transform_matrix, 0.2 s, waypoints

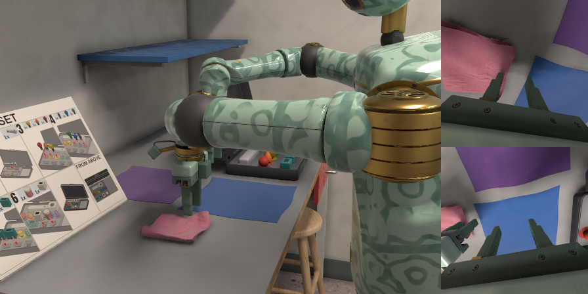R 532 -272 106, 0 8 -100, 0 -100 -8, 56. L 531 -112 30, 0 -5 -100, 0 -100 5, 45. Base. Camera 135 863 469, 30 -91 -27, -95 -31 -1
right matrix: 1.000 -0.002 0.003 0.532 -0.003 -0.996 0.084 -0.272 0.002 -0.084 -0.996 0.106; gripper: 0.056
left matrix: 1.000 -0.002 0.005 0.531 -0.002 -0.999 -0.047 -0.112 0.005 0.047 -0.999 0.030; gripper: 0.045
base: 0.000 0.000 0.000

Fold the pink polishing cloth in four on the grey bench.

right matrix: 1.000 -0.009 0.002 0.532 -0.009 -0.996 0.087 -0.271 0.001 -0.087 -0.996 0.106
left matrix: 1.000 -0.002 0.005 0.531 -0.001 -0.999 -0.046 -0.112 0.005 0.046 -0.999 0.030
